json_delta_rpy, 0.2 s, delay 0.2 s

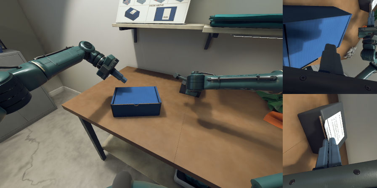R 562 -372 94, 70 -51 -50, 41 -29 87, 0. L 574 4 148, -25 -73 -63, -7 -64 77, 0. Base. Head -9 36. Camera 116 -13 392, 80 -12 -59, -15 -99 0

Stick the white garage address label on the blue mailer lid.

{"right": {"position": {"x": 3.4, "y": -2.4, "z": 20.5}, "grip": 0.02}, "left": {"grip": 0.01}}
